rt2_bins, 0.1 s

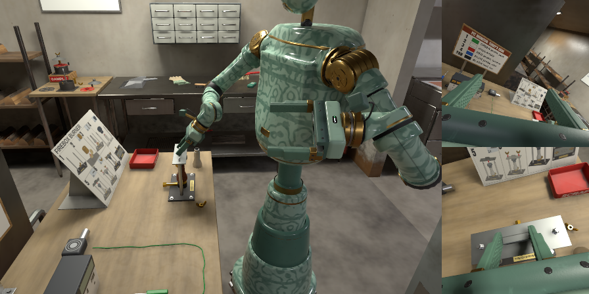R 430 -182 192, 59 -22 -78, -34 -94 1, 44. L 389 413 527, 83 -56 -7, -50 -78 37, 110. Base. Camera 691 843 757, -35 -81 -47, -92 40 1

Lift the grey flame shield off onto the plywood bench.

0 128 128 133 128 128 128 177 128 128 128 128 128 128 0 128 128 128
